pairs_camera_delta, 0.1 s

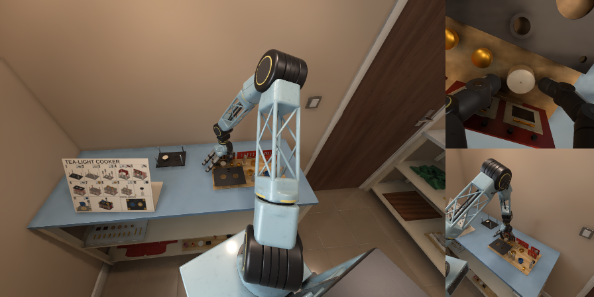R 4 88 1107, 1 71 70, -90 30 -30, 48, tips 0 -37 176, 30 124 157, 0 34 178, -30 124 157. Base. Camera 1757, 0 -71 -70

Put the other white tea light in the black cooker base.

position x=-1 y=+4 z=+4 rotation rx=+0.2 ry=+0.0 rz=+0.0 grip=-1 thumb thumb_x=+0 thumb_y=+0 thumb_z=+0 index index_x=+0 index_y=+0 index_z=+0 middle middle_x=+0 middle_y=+0 middle_z=+0 ring ring_x=+0 ring_y=+0 ring_z=+0 | base forward=+0 left=+0 turn_left=+0.0
